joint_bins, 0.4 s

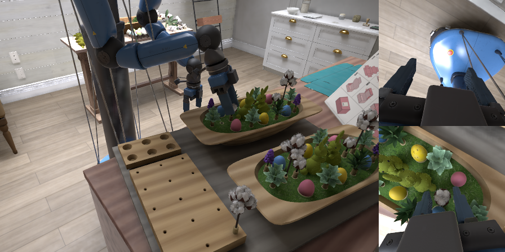R joints -23 6 103 -5 -85 10, 529 -45 931, 41 9 -91, 21 -98 0, 42. L joints 2 -29 92 0 -62 -2, 198 220 682, 0 0 -100, 0 -100 0, 94. Torso joints 755. Base. Camera 826 -700 1339, -47 68 -57, 81 59 2

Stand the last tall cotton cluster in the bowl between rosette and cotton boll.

129 130 135 128 119 127 114 128 128 128 128 128 128 255 128 128 128 128
